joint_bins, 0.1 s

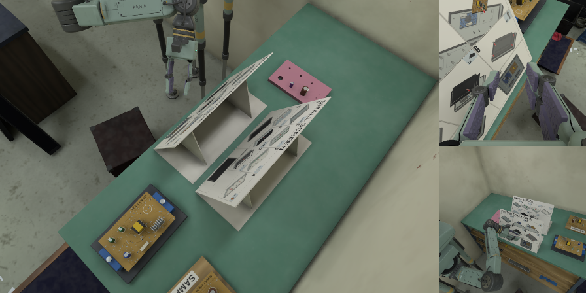R joints 2 108 -67 124 70 -104 -88, 534 400 187, 66 32 -68, 43 -90 0, 40. Torso joints 596. Base. Camera 879 792 925, -33 -21 -92, -59 81 3

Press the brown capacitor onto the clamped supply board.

121 129 131 132 134 125 134 86 128 128 128 128
